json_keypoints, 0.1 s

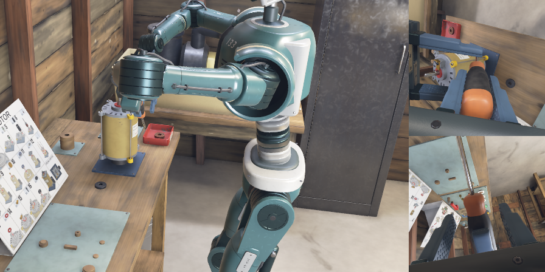R 372 -7 310, 0 70 -72, -100 0 1, 60. L 371 17 319, -1 -66 -75, 3 75 -66, 29. Base. Camera 78 1403 921, 6 -90 -43, -99 -10 7
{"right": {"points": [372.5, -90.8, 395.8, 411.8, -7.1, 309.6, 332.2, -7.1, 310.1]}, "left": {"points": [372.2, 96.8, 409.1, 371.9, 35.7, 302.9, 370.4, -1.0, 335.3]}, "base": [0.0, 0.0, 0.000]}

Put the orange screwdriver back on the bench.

{"right": {"points": [372.0, -87.1, 391.8, 392.2, -3.3, 305.9, 351.8, -3.3, 305.9]}, "left": {"points": [372.1, 96.9, 410.0, 371.4, 25.2, 313.2, 370.8, 9.7, 326.9]}, "base": [0.0, -0.2, 0.000]}
